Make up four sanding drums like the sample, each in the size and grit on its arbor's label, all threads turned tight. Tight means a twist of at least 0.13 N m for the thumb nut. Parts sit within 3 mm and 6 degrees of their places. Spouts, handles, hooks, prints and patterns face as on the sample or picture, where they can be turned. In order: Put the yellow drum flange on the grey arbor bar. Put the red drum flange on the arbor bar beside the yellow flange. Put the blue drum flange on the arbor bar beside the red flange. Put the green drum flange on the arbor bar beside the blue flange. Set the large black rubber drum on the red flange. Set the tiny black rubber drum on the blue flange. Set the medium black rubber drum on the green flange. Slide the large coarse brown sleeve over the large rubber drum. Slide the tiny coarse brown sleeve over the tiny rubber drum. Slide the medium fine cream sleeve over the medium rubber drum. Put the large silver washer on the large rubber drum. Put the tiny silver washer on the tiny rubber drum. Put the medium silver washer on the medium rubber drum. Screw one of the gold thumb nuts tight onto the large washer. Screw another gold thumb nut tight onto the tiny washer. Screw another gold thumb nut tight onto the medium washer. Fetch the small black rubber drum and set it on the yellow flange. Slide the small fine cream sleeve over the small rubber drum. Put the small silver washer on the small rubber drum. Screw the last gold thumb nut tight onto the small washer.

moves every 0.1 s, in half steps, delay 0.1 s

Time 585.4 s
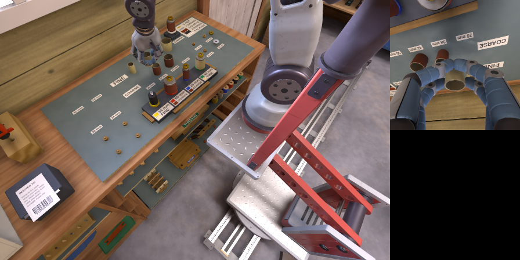C560 R457619397484596525418502442000t518492643i518505642m482522647r482477647e527491362

R522480394503498506500t500495502m500493498
R524484395503496506500t500503500i500497499m500486496r500514496
R522490402500494506500t500510497i500488495m500478492r500522492
R519496413500494506500t500510496i500486494m500477492r500523492
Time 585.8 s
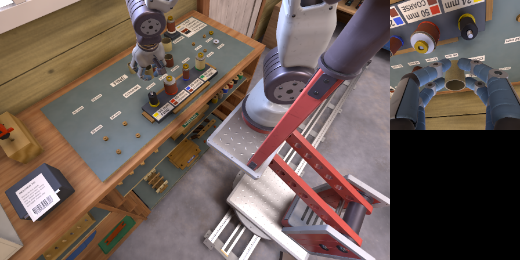C560 R462615375480594527420500440006t518489645i518510644m482523647r482477647e537487352

R513506434i500491496
R509516454499498499500t500501499i500498499m500482494r500518494
R504516475499498496500t500494502i500507503m500492498r500508498
R503512489t500493502i500509503m500493498r500507498
